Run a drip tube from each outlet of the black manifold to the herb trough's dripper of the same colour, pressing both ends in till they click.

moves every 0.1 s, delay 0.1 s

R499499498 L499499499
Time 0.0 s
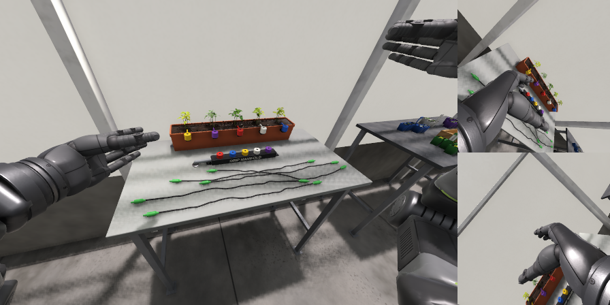C537 R575496336424494565565493575096t515488623i521606624m504606625r487607622l472604602e613577294 L461542314575502566562463430096t515512623i521394624m504394625r487393622l472396602e398597257 E480528

R500495497 L499495498e506501502
R500487496501500500500e500490498 L500488497501500500500e517500503
R501477495e500481496 L501478496e526495503
R500471495e500475495 L501471496e529489503
R499469497e501471495 L499468498e528484502
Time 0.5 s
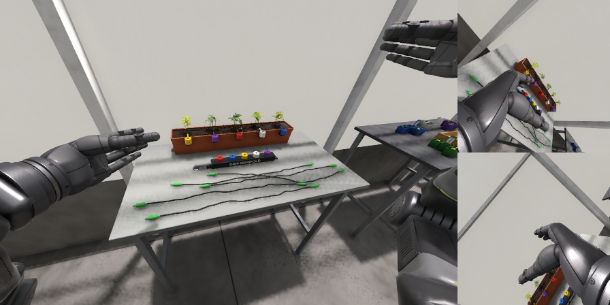C535 R574495339424493565565493575096t515488623i521606624m504606625r487607622l472604602e611578298 L460541317575502566562464430096t515512623i521394624m504394625r487393622l472396602e404603263 E480528

R499472499e499474496 L499473499e524484499
R498475501e498477497 L498476500e522485497
R498478501e496481498 L499479500e521487496
R498480502e495483499 L498481501e524489496
R498486502499500500500e493488499 L498487501e526494493
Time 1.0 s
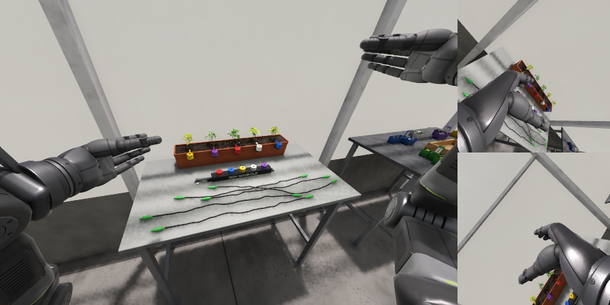C533 R571497345424494565565493576096t515488623i521606624m504606625r487607622l472604602e608579302 L457543323575502566562464430096t515512623i521394624m504394625r487393622l472396602e413608267 E480528

Re494495500 L498495501499500500500e523500495
R498499500
hold
hold
hold
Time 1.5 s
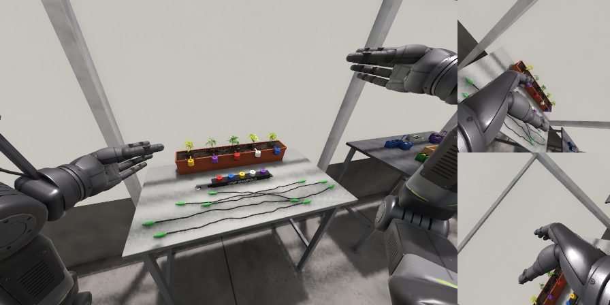C532 R570500348424494565565493576096t515488623i521606624m504606625r487607622l472604602e606582304 L456547325575502566562463431096t515512623i521394624m504394625r487393622l472396602e418612267 E480528

hold
B501497499
B502489498
B503478496
B505467494
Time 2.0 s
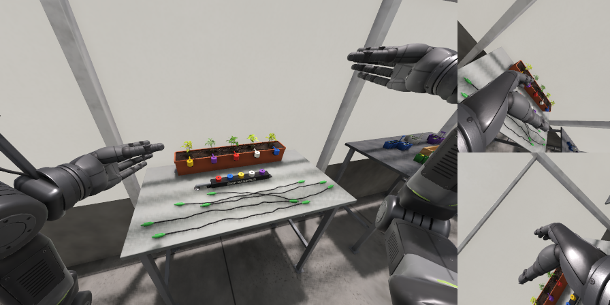C532 R570500348424494565565493576096t515488623i521606624m504606625r487607622l472604602e608582305 L457546325575502566562463430096t515512623i521394624m504394625r487393622l472396602e420612268 E481528

B507457492
B508450491
B508445491
B509440490
B509440489
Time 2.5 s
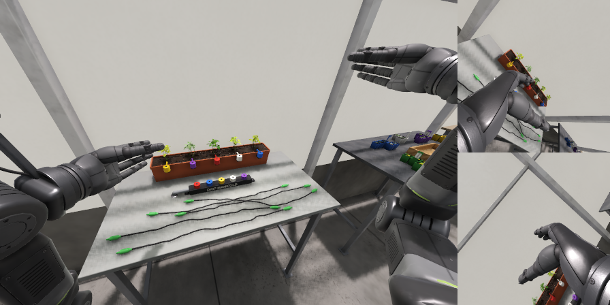C532 R570500348424494565565493576096t515488623i521606624m504606625r487607622l472604602e606582304 L457546325575502566562463430096t515512623i521394624m504394625r487393622l472396602e418612268 E481528

B509441489
B509442489
B508446491
B507453492
B506462493
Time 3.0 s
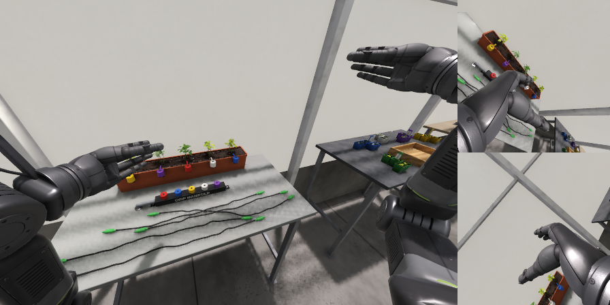C532 R570500348424494565565494576096t515488623i521606624m504606625r487607622l472604602e605581303 L456546325575503566562463431096t515512623i521394624m504394625r487393622l472396602e417612267 E480528

B504472494
B503482497
hold
hold
R498498499
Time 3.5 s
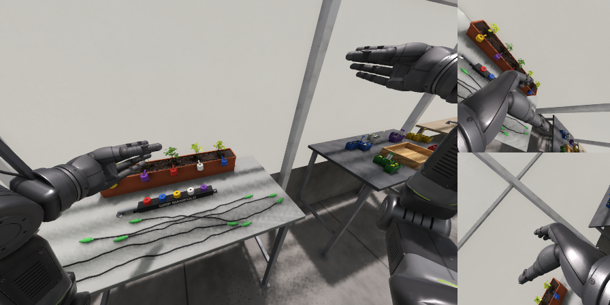C532 R569500347424494565565493576096t515488623i521606624m504606625r487607622l472604602e605581304 L456546325575502566562463431096t515512623i521394624m504394625r487393622l472396602e417612267 E480528

hold
hold
hold
hold
hold
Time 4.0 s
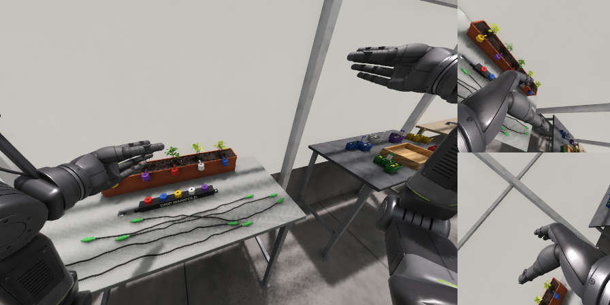C532 R570500348424494565565494576096t515488623i521606624m504606625r487607622l472604602e606582304 L457546325575502566562463431096t515512623i521394624m504394625r487393622l472396602e418612267 E480528

hold
hold
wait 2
E508507
E530526
E557549
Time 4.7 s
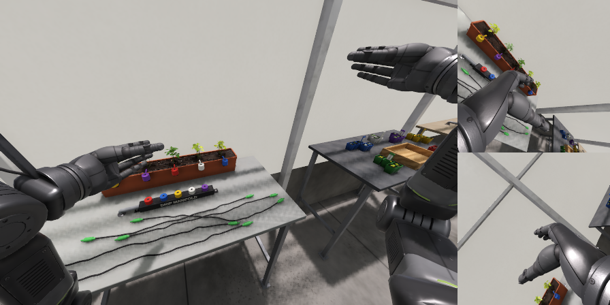C534 R574499346426494567567493574096t515488623i521606624m504606625r487607622l472604602e608581301 L460546327577502563560463429096t515512623i521394624m504394625r487393622l472396602e419611270 E482530

E575564
E570560
hold
hold
hold
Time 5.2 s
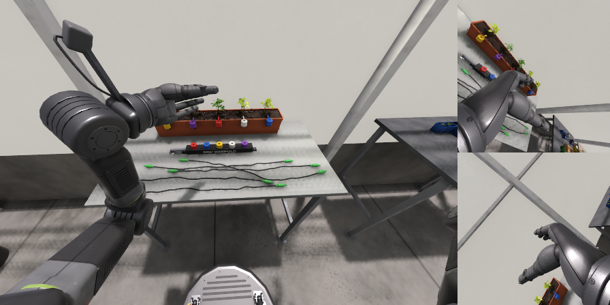C548 R605494320449494586586493550096t515488623i521606624m504606625r487607622l472604602e625575267 L491540336593502538536463414096t515512623i521394624m504394625r487393622l472396602e436606294 E499545

hold
hold
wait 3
Li499500500m500510500r500504501
Li497500500m500534493r500524499l501512505
Li495500500m501554471r501557481l504543504
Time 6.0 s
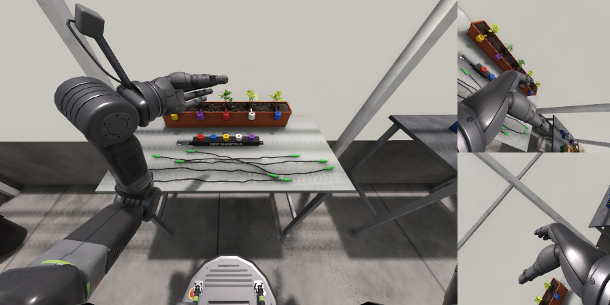C549 R606494319450494586587493550096t515488623i521606624m504606625r487607622l472604602e625575266 L492540336593502537535463414090t515512623i519394624m504419621r487411622l473404606e436606294 E500545

Li495500500m502548457r502558455l507562480
Lm502525463r503536451l505548456
Lm501507481r501510470l502520458
Lm500502493r501501490l500502479
Lm500500495r500500494l501499492
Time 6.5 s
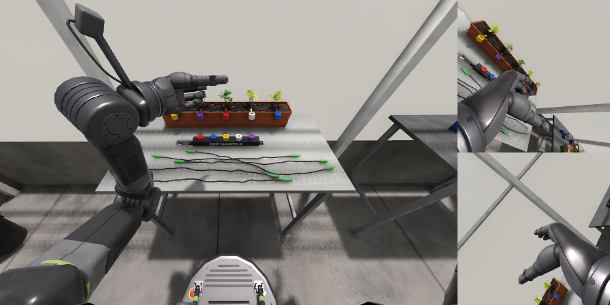C549 R606494319450494586587493550096t515488623i521606624m504606625r487607622l472604602e625575266 L492540336593502537535463414072t515512623i515395624m506456578r490460571l478462563e436606294 E500545

Lm500500496
Lr500499497
Ri499500500m500493500r500499500
Ri497500500m500467494r500480501l501492504 Lr500500499
Ri495500500m501445473r501448487l503463506
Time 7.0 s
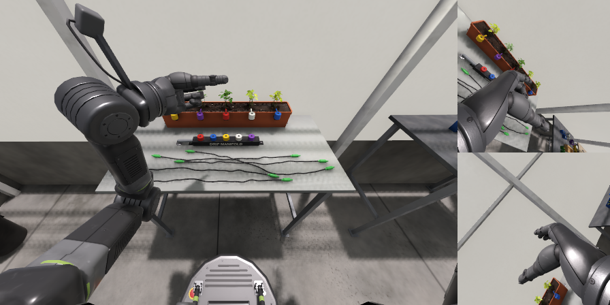C549 R606494319450494586587493550096t515488623i520606624m504593625r487601622l472602603e625575266 L492540336593502537535463414072t515512623i515395624m506456574r490460567l479461560e436606294 E500545

Ri495500500m502450457r502438457l507439486
Rm502474462r502460448l506448460
Rr502488462l504475456
Rm500498493r501499488l500497472
Rm500500494r500500498l500500492
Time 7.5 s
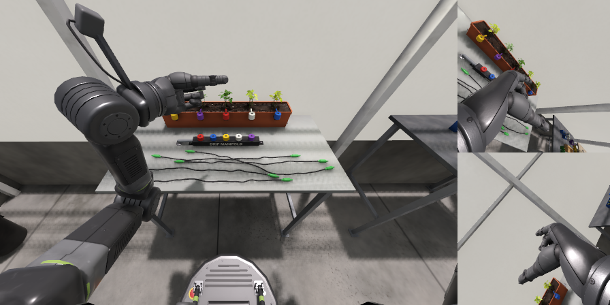C549 R606494319450494586587493550072t515488623i515605624m506544579r490540569l479538564e625575266 L492540336593502537535463414072t515512623i515395624m506456574r490460566l479461560e436606294 E500545

Rr500500498l501500498
Rr500500497l500500498
Rl500500498
hold
Rl500501499
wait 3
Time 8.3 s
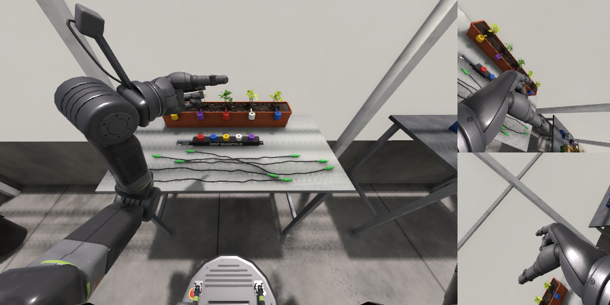C549 R606494319450494586587493550072t515488623i515605624m506544574r490540567l478539559e625575266 L492540336593502537535463414072t515512623i515395624m506456574r490460566l479461560e436606294 E500545

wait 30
R494508505498498496500t500505502i500490502 L488505503500502504500t500495502i500510502e475497498
R490518511495497492500t500510501i500484500 L476511507500504509500t500490501i500516500e458496495
R484529518492495487500t500511501i500484496 L462518512500505515500t500489501i500515496e448496490
R480534521491494484500t500511500i500488490 L456522513501507518500t500489500i500512490e453498486
R480538523490493483500t500510495i501489484 L455524514501507519500t500490495i501511484e455498483
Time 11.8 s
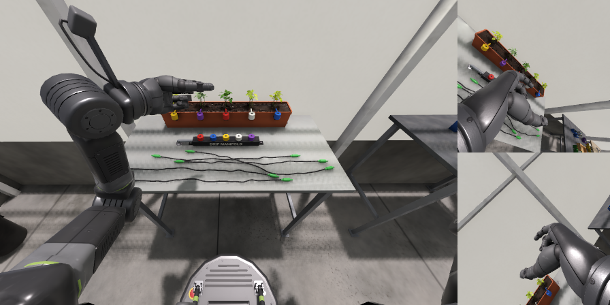C549 R601506326445512582581484557047t515502624i515583617m506544574r490540567l478539559e624580266 L478548340593521530535471411047t515498624i515417617m506456574r490460566l479461560e419604291 E500545

R482540524490493482500t500511488i501490488 L455525514501508520500t500489488i501511488e458496482
R482540523490493482500t500512483i500497493 L456524514500507520500t500488483i500503493
R481541523490493482500t500510487i500497498 L456525514500508520500t500490487i500503498
R481540522490493483500t500505497i501496498r500501499 L457525514500507520500t500496499i501506498
R481540522490493483500t501515498i503484494m500499498r500500498l501500498 L458525514501507520500t501486501i503517494m500500497r500499498l500499498
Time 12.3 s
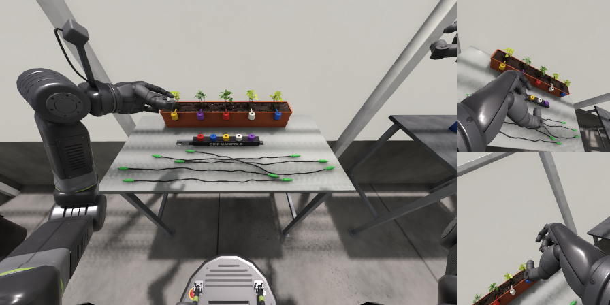C549 R592527337443541571567473569026t516518609i517573606m506544574r490540566l478539559e623586263 L457561347584550519531482407026t516483610i517428606m506456574r490460566l479461560e402602283 E500545

R482540521490494482500t501502499i500500501m500499500r500501500l501500500 L460525513501507520500t501498498i500500501m501500500r500499500l500499500
R482541521490494482500t501506496i501495499m500500499r500500499l501500500 L462526512501508520500t500493495i500504500m500500499r500500499l500500499
R483541520490493482500t500495499i499508503m500500501r500500501l500500501 L463526512501508520500t500505497i499491503m500500502r500500501l500500501
R483541520490493483500i499505501 L464526512501507520500t500504499
R484542519490493483500 L466526511500507520500i499494501m500500501r500500501l500500501
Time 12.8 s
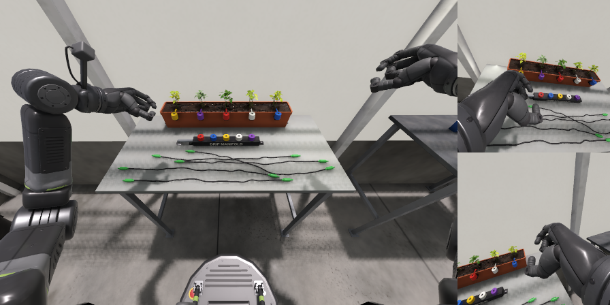C549 R585546346451565558552469580022t517521606i517573607m506543574r490540566l479539559e624587261 L441574352568573511524492403022t516479606i517427607m506457574r490459566l479461559e391597277 E500545

R484542518490494483500 L468526510500507520500
R485543517490493482500 L470527510501507520500
R485543516490493482500 L472527509501507520500
R486544515490493483500 L476528508501508520500
R488544513490494483500 L478527507501508520500
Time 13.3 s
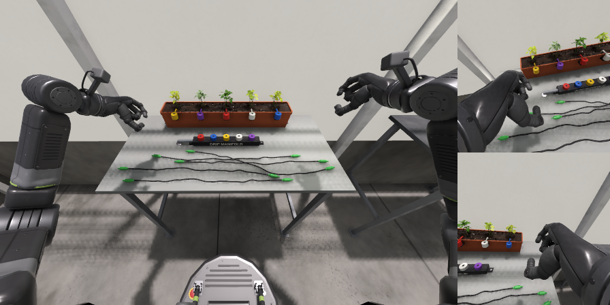C549 R578570355469587538531471591024t517520607i516574607m506543574r490540566l479539559e622587265 L425589357539592504511500401025t517481606i516426608m506457574r490460566l478461560e386593274 E500545

R490546511490494483500 L483528505501507520500e499501497
R492546508490493482500 L487528504501507520500e502505498
R493549505490493483500 L495529502501507520500
R496550503490493482500 L499530501501508521500
R497551501490493482500 L502531499501508521500
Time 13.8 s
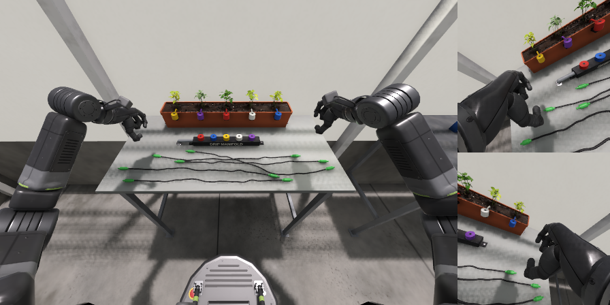C549 R576592357491597522516480597024t517520607i516574607m506543574r490540566l479539559e619589269 L420602359510599503500503400025t517481606i516426608m506457574r490460566l478461560e386595272 E500545

R497551501490493483500 L503532499500507520500
R497551500490494483500 L504533498501507519500
R498551500491494483500 L504533499501507519500
R498545500492494484500 L503531499501507518500
R498538500493494487500 L503528499500506515500
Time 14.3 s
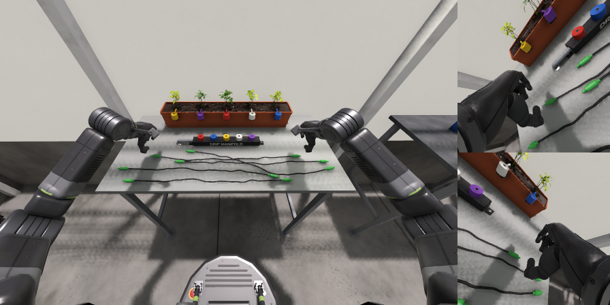C549 R576616357517598506501493600024t516520607i516574607m506543574r490540566l479539559e615594271 L420618359478598504487501401025t517481606i516426608m506457574r490460566l478461560e387598271 E500545

R498529500494496490500 L502523498500504511500
R499522499496497492500 L501518498500503508500
R499511499 L501510499501502505500
hold
R500499499500500500500
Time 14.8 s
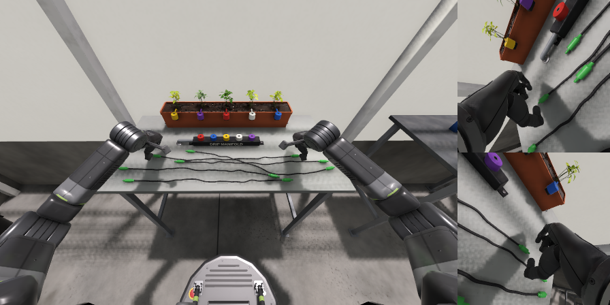C549 R576626357528596501496500600024t516520607i516574607m506543574r490540566l479539559e612596272 L420626359466594506482500402025t517481606i516426608m506457574r490460566l478461560e388600270 E500545

L500499499
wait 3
R500497499 L499498498
hold
L500498498
hold
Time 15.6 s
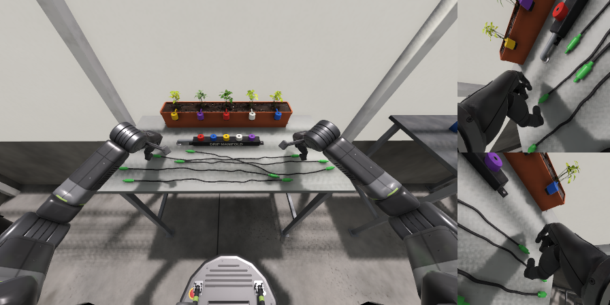C549 R576625357528596501496500600024t516520607i516574607m506543574r490540566l479539559e612596273 L420626359467594506482500402025t517481606i516426608m506457574r490460566l478461560e388600270 E500545

hold
hold
R500510502t501505500i501495501 L499508500500499500500t500496500i500505500
R499521504 L499517501
R498527505i500495500 L498523502t500496500i500505500
R498523504t500502500i500495500 L498520502500499500500i500505500
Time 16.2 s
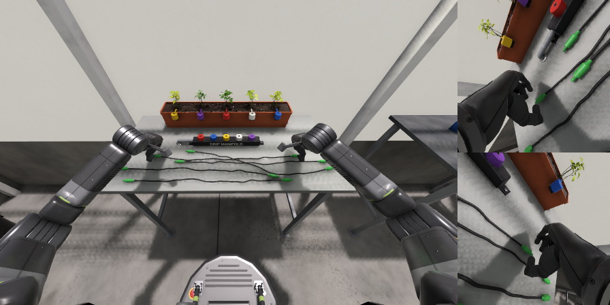C549 R575632359528596501496500600017t517524607i517569608m506543574r490540566l479539559e610598272 L419631359467594506483500401019t517477606i517430608m506457574r490460566l478461560e389602269 E500545

R499515502t500502500i501495500 L499516501t501498500i501505500
R500509500t500502500i501495500 L500511500t501497500i501505500
R501504499t500503500i501495500 L500506499t501497500i501505500
Rt500503500i500495500 Lt500497500i500505500
Rt500504500i500495500 L500500499t500496500i500505500
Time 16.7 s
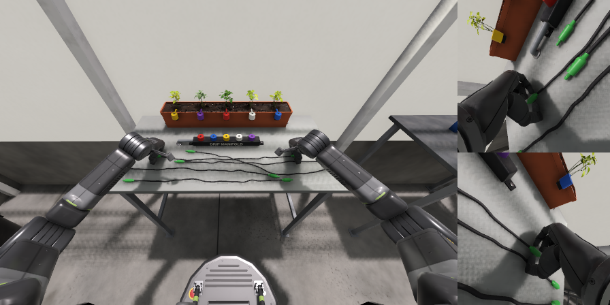C549 R575636360528596501496500600010t517527607i518562608m506543574r490540566l479539559e610600272 L419636360467594505484500401011t518473606i518438608m506457574r490460566l478461560e390603268 E500545

Rt500504500i500495500 Lt500496500i500505500
Rt501504500i501495500 Lt500496500i501505500
Rt501505499i501495500 Lt500496500i500505500
Ri500497500 Lt500499500i500500501
Rt501514493i502488493m500500499r500500498l500500499 Lt501488493i502511493m500500498r500500498l501500499
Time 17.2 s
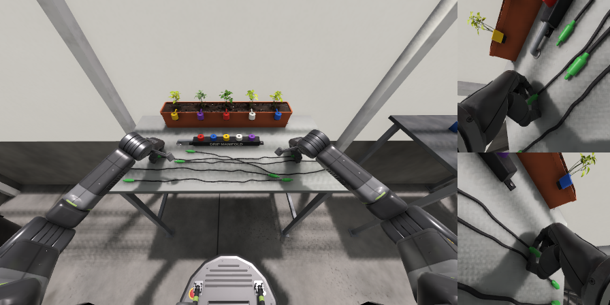C549 R575636360527596501496500600003t517532607i519556608m506543574r490540566l479539559e610600272 L419636360467594506484500401004t517468607i518443608m506457574r490460566l478461560e389603268 E500545

Rt503526483i505477482m500500497r500500497l500500497 Lt503475484i505522483m500500497r500500497l501500497
Rt505533474i507470472 Lt505469476i507528474m500500497r500500497
Rt506532476m500500497r500500497l501500497 Lt504473482i506526478m500500497r500500497l501500497
Rm500500497r500500497 Lt504476485i506525481m500500497r500500497
Rm500500497r500500497l501501498 Lt503481490i505522485m500500497r500500497l500500498
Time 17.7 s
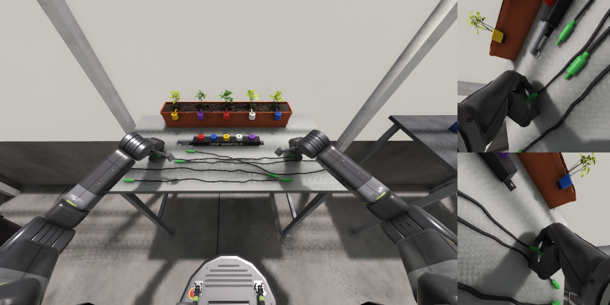C549 R575636360527596502496500600000t515537604i519557608m506543570r490540562l479540556e610600272 L419636360467594505484500401000t517464605i519443607m506456570r490460562l479461556e390603268 E500545

Rm500500497r500500497l500500498 Lt503482490i505522486m500500497r500500497l500500498
Lt504479487i506524482m500500497l500500498
Ri508468471m500500497r500501497l500500498 Lt504476484i507526479m500500497r500499497l500499498
R501498499 L500497500t504473481i507528476m500500497l500499498
R501489499501501503500 L500488500501498498500t505471478i508530472
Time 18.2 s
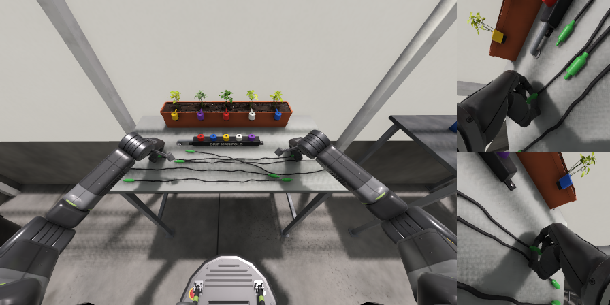C549 R575636360527596501496500600000t516537604i519558608m506543565r491541558l479540552e610600272 L419636360467594505484500401000t517464605i518443608m507456564r490459557l479460552e389603268 E500545

R500477500502502506500t507528478i508468472m500501498r499501499l500501499 L500474500503496494500m500499498r499499499l500499499
R498461500504504509500t506525482i507470476m500501498r499501498l500501498e507489502 L500458500506494490500t504474482i507528476m500499498r499499498l500499499
R494451500505505511500t505521485i506473480m500500497r500501497e506487505 L500448500507492488500t503478486i506526480m500499497r500499497l500499498
R491445501506506514500t505518489i505476484m500501497l500501498 L502441502508491486500t503482490i505523484
R489444503506507515500t504514492i504480488r500501499 L503438504508491484500t502486493i504519487m500499498r500499498
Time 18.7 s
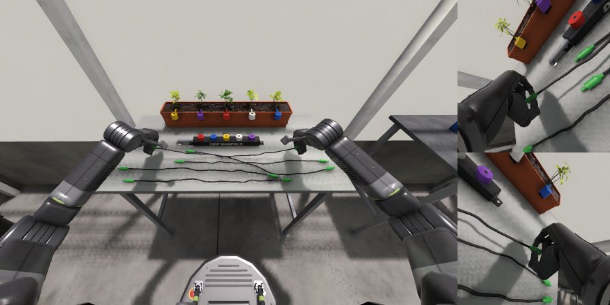C549 R573619360513599507503493600000t515537605i519558608m506544562r490542555l478541550e612596273 L420618361481597511495510401000t517464605i519443608m507455561r490458555l478458550e387600269 E500545

R488443504506507515500t504513492i504481488r499502500 L505438505508490484500t502487493i504518488m500499500r499498500l500499500
R486443504506506515500 L505438505508490484500
R484444504507506515500i504482488m500500501l500500501 L506440505509490484500e504488517
R483446505507506515500 L506442505509490484500m500501501l500501501
R481447507507507515500 L506446507509490484500
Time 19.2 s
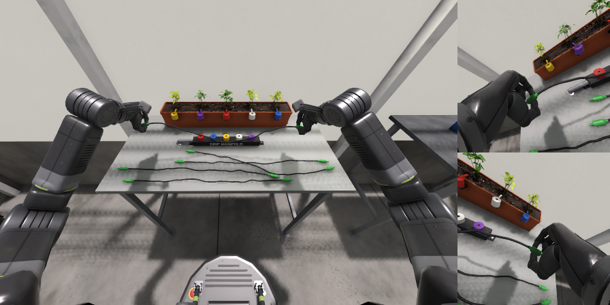C549 R564590363488597518518484597001t516535605i518557609m506545561r490543555l478542550e609592279 L424587364506597525518524404001t517465606i518443608m507455561r490456555l478458550e389595277 E500545

R480449509507507516500 L507451510509490483500
R478452512507507517500 L507456513509490483500
R477458515507507517500 L509462515509490483500
R475464519508508517500 L509468516509490484500
R474470522508508517500e477497518 L510475518509490484500
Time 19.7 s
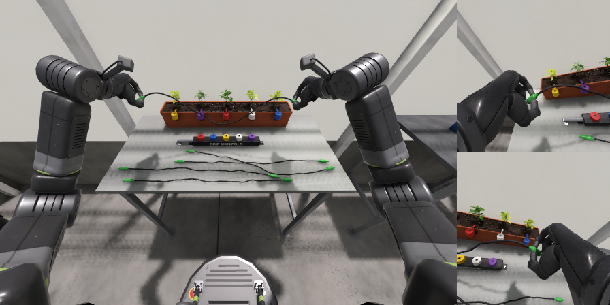C549 R552570371465588532534480592001t516535605i518557609m506545562r490543555l478542550e599588290 L428568372527587541540529413001t517465606i518443608m507455562r489456555l477458551e396592286 E500545

R473477524508507517500 L510482521509490484500
R472482527508507517500 L512487522509490483500
R470490528508508517500t502516490i504481487m500500501 L513494521509490484500
R469494529508508517500 L516500519509490484500
R466500527508507517500t503517490i505480486 L520508515509490484500
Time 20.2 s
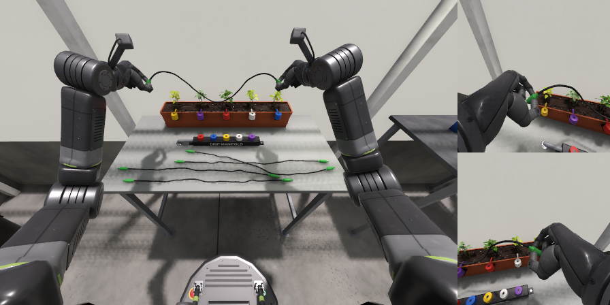C549 R538563386447570548551481584001t516535605i519557609m506545562r490543555l478542550e586590297 L435564383540571558561526425001t517465606i518443608m507455562r489456555l477458551e407596290 E500545

R465503526508507517500t504521487i505477483 L524514510509489483500
R461509524508508517500t505524484i506475480 L529522505509489484500
R459513522508508517500t506526481i507473476e465517500 L533529501509490484500
R456519519508508517500t507529478i508471473e474513499 L538537496509490484500
R455524517508508517500t507530476i508469471e482508499 L540543492509490484500e535539472
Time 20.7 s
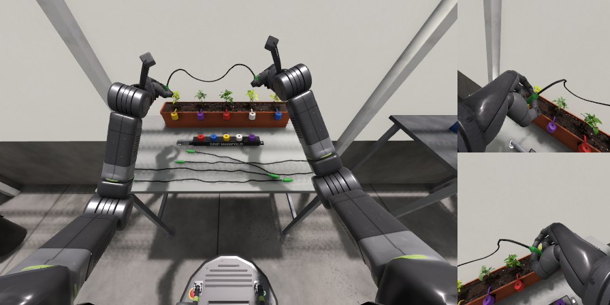C549 R518568398438547562565487575000t515536605i518557608m506545562r490543555l478542550e570597298 L450576385545550574579516441001t517465606i518443608m507455562r489456555l477458551e423611285 E500545

R456530514508507517500e481509498 L539547490508491485500t503485493i505519487m500500501r500500501l501500500e521532470
R458535512508507517500i508469470e472515494 L536550491508492486500t503486494i504518488e511525470
R463542511507506516500 L530553492507492487500i504517487e505520473
R469546509506506514500t506526480i507469473 L525555494507493488500e501515477
R479545506505505511500t506523483i507471477 L517550496506494490500e500511482
